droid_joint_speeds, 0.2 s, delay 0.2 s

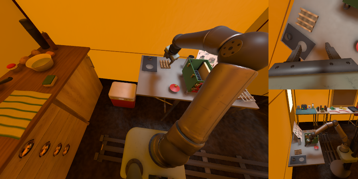R joints 30 32 36 94 -29 37 72, 669 -32 182, 42 0 -91, -73 -58 -35, 71. Torso joints 387. Base. Camera 4 160 667, 56 8 -82, 13 -99 0

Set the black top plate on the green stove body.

[-0.58, 0.53, -0.30, -0.77, 0.04, 0.26, 0.69, 0.36, -0.004, 0.000, 0.000, 0.00]
